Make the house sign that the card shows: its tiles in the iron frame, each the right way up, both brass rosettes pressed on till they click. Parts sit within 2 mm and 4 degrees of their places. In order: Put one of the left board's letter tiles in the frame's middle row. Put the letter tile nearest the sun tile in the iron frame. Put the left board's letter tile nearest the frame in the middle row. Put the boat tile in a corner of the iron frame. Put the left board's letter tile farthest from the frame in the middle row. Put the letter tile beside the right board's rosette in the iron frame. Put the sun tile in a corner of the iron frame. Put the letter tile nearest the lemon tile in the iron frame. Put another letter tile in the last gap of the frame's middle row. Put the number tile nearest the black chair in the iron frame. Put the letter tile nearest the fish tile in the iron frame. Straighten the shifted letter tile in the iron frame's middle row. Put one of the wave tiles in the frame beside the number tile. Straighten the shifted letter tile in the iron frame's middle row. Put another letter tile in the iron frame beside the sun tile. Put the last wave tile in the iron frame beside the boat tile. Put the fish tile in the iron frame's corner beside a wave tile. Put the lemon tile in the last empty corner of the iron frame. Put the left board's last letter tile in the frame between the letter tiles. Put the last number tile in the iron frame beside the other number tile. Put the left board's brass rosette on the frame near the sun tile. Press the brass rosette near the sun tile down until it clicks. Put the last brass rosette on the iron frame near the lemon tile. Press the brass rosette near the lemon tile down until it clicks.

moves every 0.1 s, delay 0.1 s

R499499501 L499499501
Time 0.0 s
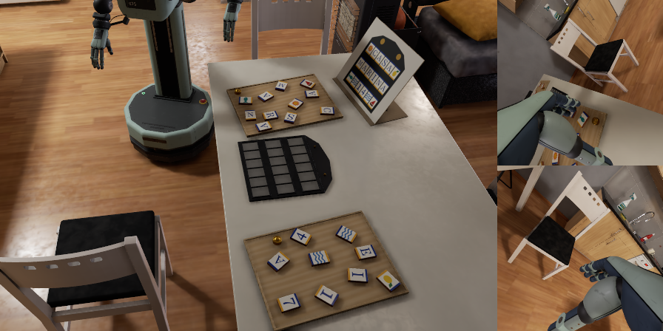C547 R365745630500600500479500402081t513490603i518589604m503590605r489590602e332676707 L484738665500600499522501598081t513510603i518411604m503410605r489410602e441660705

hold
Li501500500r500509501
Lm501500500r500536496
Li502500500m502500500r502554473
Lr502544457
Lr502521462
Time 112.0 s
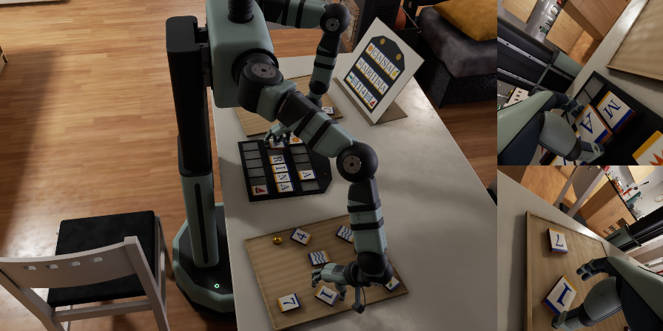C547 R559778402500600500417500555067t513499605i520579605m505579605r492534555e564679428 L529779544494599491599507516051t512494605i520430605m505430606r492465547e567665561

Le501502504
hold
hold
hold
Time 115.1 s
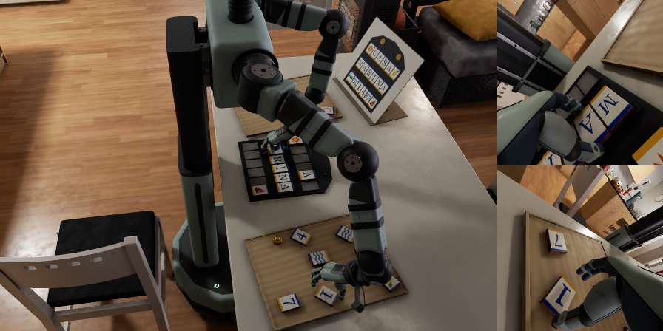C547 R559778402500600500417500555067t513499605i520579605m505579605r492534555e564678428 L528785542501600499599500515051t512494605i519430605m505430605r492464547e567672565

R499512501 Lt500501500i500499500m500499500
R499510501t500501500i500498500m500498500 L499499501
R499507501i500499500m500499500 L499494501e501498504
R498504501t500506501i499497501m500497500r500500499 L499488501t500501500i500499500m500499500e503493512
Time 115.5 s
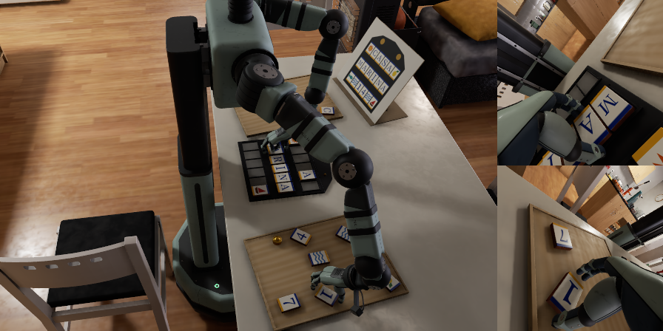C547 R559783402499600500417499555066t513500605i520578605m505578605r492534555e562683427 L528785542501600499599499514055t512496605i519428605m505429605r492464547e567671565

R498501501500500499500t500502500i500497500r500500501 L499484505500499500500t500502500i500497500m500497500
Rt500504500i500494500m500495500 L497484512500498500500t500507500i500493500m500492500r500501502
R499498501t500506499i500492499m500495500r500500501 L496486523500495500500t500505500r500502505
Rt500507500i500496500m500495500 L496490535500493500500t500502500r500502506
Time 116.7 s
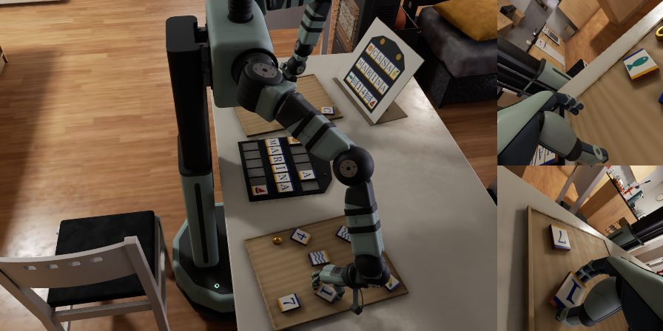C547 R558781402500600500417500555051t513507605i520571606m505571605r492534553e562682428 L525777594500600499587500549067t513500605i519421605m505421606r492466555e565661607

R491488523501499500500r500500498 L495500557500489500500e494510517
R486489535501498501500 L495502550500490500500e492512519
R481492547501497501500t501515499r500500498 L496503538500493500500e492510519
R477496556501496500500 L497504528500495500500
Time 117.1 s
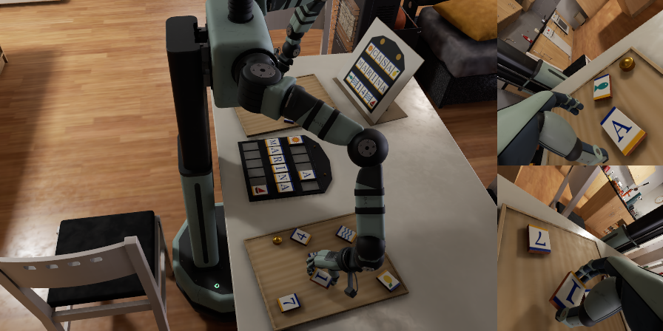C547 R555776413500600501416499554051t513507605i520570605m505571605r492534550e571677437 L524777617500600500579500562067t513500605i519421605m505421606r492466555e563664613

R474499560501495500500 L497504517500497500500
R474499560502495501500r500501498 L498502509500498500500
R474500560502494501500
R474499560502493501500
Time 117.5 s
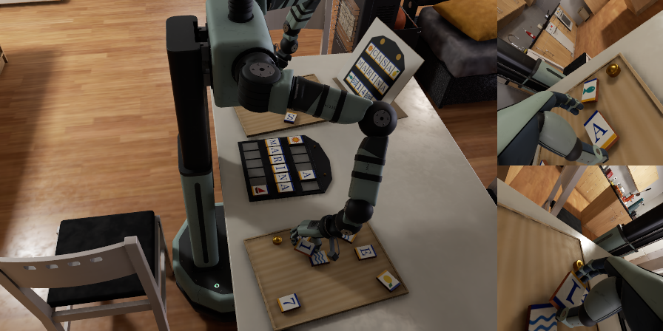C547 R545776439500600503412498548051t513507605i520570605m505571605r492535548e581675460 L523779624500600500576501565067t513500605i519421605m505421606r492466555e560666619

R475499561502492501500
R475499561502491501500t502515499r500501499
R475499560502491501500
R475499560502490501500e491494553
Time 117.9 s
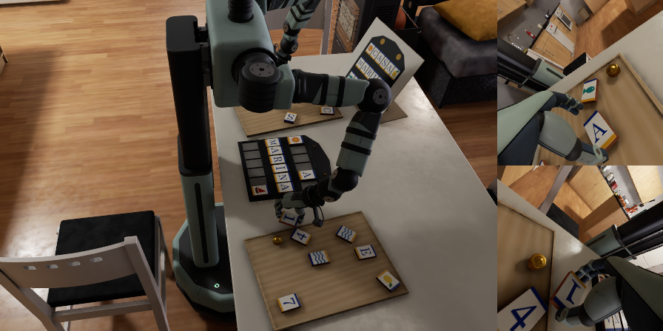C547 R535776465498600505407497536051t513507605i520570605m505571605r492536547e583676483 L523779624500600500576501565067t513500605i519421605m505421606r492466555e560667619

R475500559501489501500e490488545
R474500560501488500500e491483534
R475499559502487500500e492484524
R476499559502486501500e492487521
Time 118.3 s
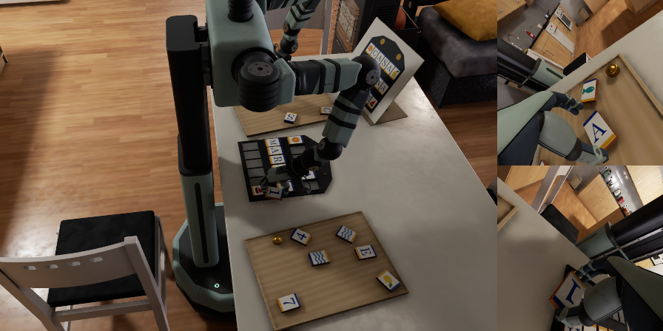C547 R525776491497600506402496520051t514507605i520570605m505571605r492536547e579671502 L523779624500600500576501565067t513500605i519421605m505421606r492466555e560666619

R476499560502486501500e492492519
R477499558502485501500e492499516
R479500552501486501500e492505514
R482502545501488501500e493511511
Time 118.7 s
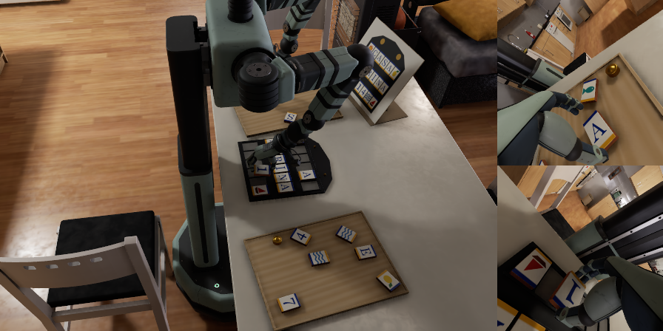C547 R515776516494599508400494498051t514507605i520570605m505571605r492536547e576668511 L523779624500600500576501565067t513500605i519421605m505421606r492466555e560667619

R486505534501491501500e493515509
R489507524501493500500e494515507
R493507514501496500500e496513503
R496506507500498500500e498511500
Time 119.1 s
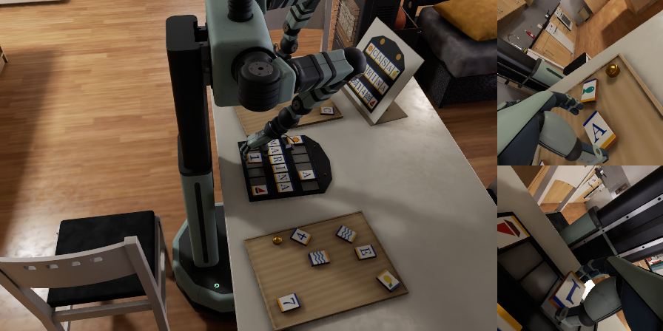C547 R510778529492599508401493486051t514507605i520570605m505571605r492536547e573673515 L523779624500600500576501565067t513500605i519421605m505421606r492466555e560666619

R498503502500499500500e500506498
R499502500e502506495
hold
R500500499
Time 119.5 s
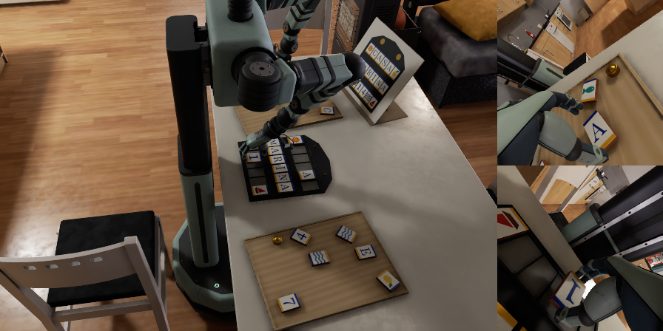C547 R509780531492599507401493485051t514507605i520570605m505571605r492536547e572677514 L523779624500600500576501565067t513500605i519421605m505421606r492466555e560666619

hold
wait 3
R500500498
R500500497 L500499498
hold
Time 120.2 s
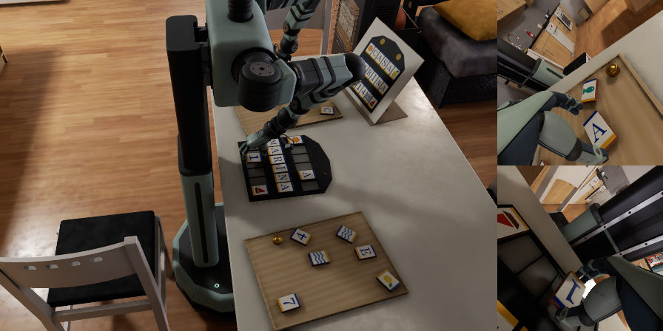C547 R510780531492599507401493485051t514507605i520570605m505571605r492536547e573677514 L523779624500600500576501565067t513500605i519421605m505421606r492466555e560666619

Rt500515499
R499500499
L499499499
R499501499 L499502498
R499504500e500507497 L499508497
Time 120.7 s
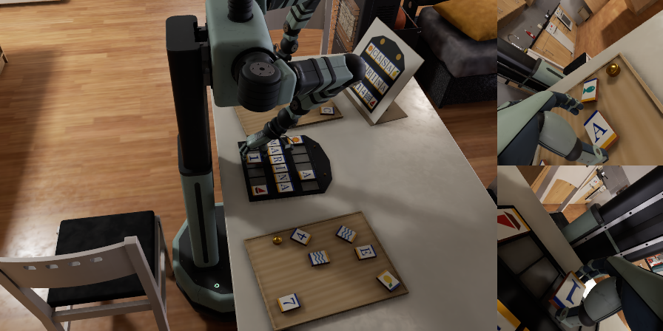C547 R510780530492599507401493485051t513507605i520570605m505571605r492536547e573677513 L523779623500600500576501565067t513500605i519421605m505421606r492466555e560666619

R498506500e501510494 L499513497
R498507500e500511495 L499513498
R499506499e500509495 L500511499t500498500i500502500m500502500e501513497
R499505499e500508496 L499507499t500497500
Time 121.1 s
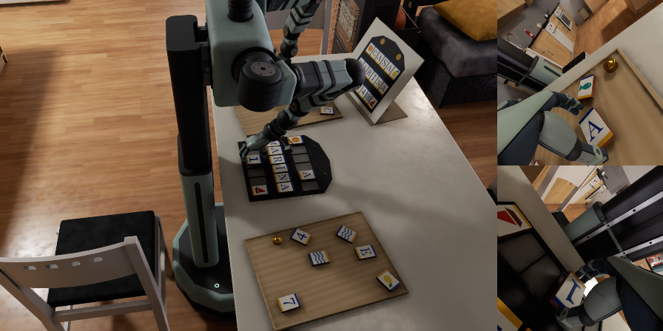C547 R509783530492599507401493485051t513507605i520570605m505571605r492536547e573681512 L523783623500600500576501565067t513500605i519421605m505421606r492466555e559671620

R500503499e501506495 L499503499t500501500i500501500m500500499
R501502498 Lt500498500i500503500m500503500
R502501497499500499500 Lt500495500i500505500m500505500
R500501498497500496500e498501503 Lt500491500i500505500
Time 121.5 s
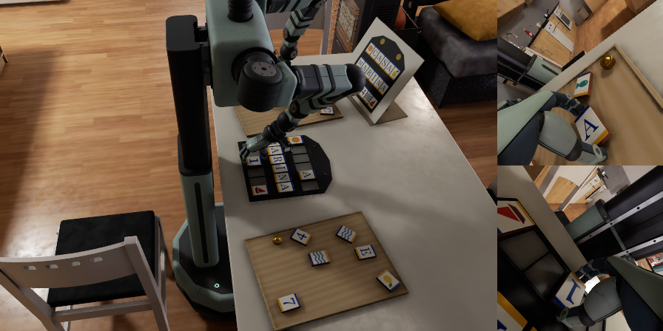C547 R510784530492599507401493485051t513507605i520570605m505571605r492536547e573683510 L523785623500600500576501565064t513499605i519423605m505422605r492466555e560673619

R499502500496500494500 Lt500496500i500505500m500505500
R498502501495500494500e495504506 Lt499500500i500505500m500505500
R498501500496500496500t501509500i499495500m500496500 Li500501500m500501500
Rt500502500i500499500m500499500 Lt500493500i500502500m500501500
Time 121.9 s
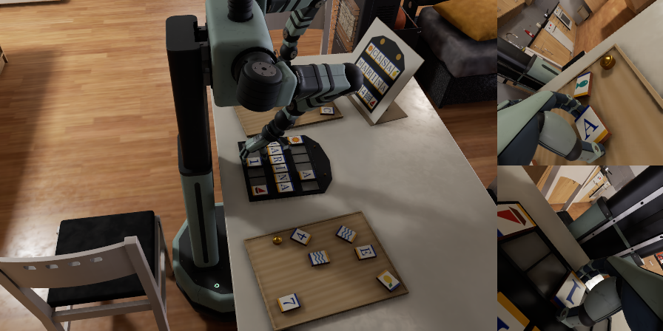C547 R510785530498600502401498485051t513507605i520570605m505571605r492536547e572684512 L523785623500600499576501565054t513495605i519429605m505428605r492466555e559673619

R499501499500500499500t500499500i500501500m500501500 Lt501486499i500503500m500503499r500500497
Lt502483499i500506500m500505499
Ri500501500m500502500 Lt501486499m500506499
Rt500499500i500501500 Lt501485499i500509500m500508499r500500498
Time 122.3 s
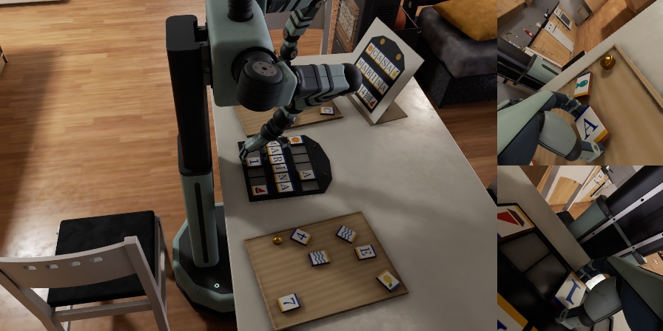C547 R510785530500600500401500485054t513504605i520571605m505571605r492536547e571685513 L523785623500600500576501565052t513492605i520428605m505428605r492466553e559673619

Rt500496500i500504500m500505500 Lr500500498
Ri500505500 Lr500500498
Ri500503500m500503500 Lr500500498
Rt500501500i500502500m500501500r500499504
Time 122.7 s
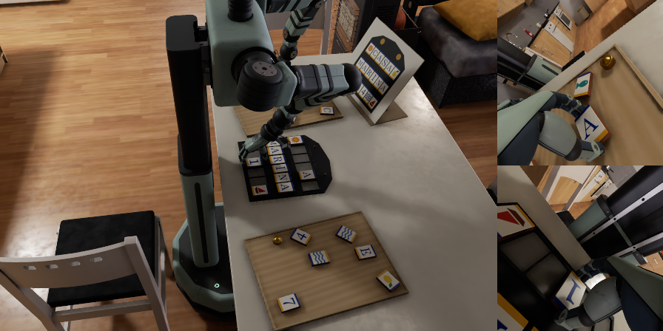C547 R510785530500600500401500485061t513502605i520575605m505576605r492536547e571685513 L523785623500600500576501565051t513492605i520429606m505428605r492466550e559673619

Rt500501500r500498505 L500497500r500499498
Rr500498507 L499491500
R500497499t500498500i500503500m500503500 L500486497500499500500
R500491499r500500503e504499494 L503483493500496500500r500499499
